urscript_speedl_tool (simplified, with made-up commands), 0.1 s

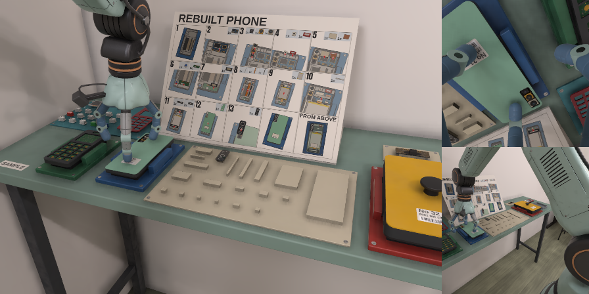R -200 351 675, -11 99 5, -16 -7 98, 92, tips 0 -53 147, 47 27 146, -48 28 147. Camera 397, -1 48 88, 100 2 0

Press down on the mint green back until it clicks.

speedl(in_tool([0.001, -0.004, 0.000, -0.02, 0.05, 0.00]), a=5)
rq_move(90)
set_thumb([0.000, 0.000, 0.000])
set_index([0.000, 0.000, 0.000])
set_middle([0.000, 0.000, 0.000])
